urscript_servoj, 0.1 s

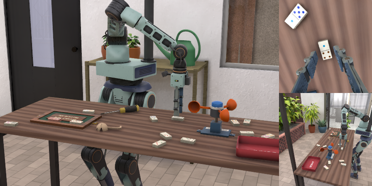R joints -35 62 57 101 -63 56 13, 164 484 50, 0 -1 -100, -96 -28 0, 46. Torso joints 386. Base. Camera 1741 1423 590, -78 -58 -24, -60 80 0
servoj([-0.6119, 1.0827, 0.9925, 1.7581, -1.1032, 0.9844, 0.2236])
rq_move(170)
set_torso([0.386])
set_base([0.000, 0.000, 0.0000])

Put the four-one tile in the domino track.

servoj([-0.6133, 1.0872, 0.9869, 1.7587, -1.1081, 0.9780, 0.2253])
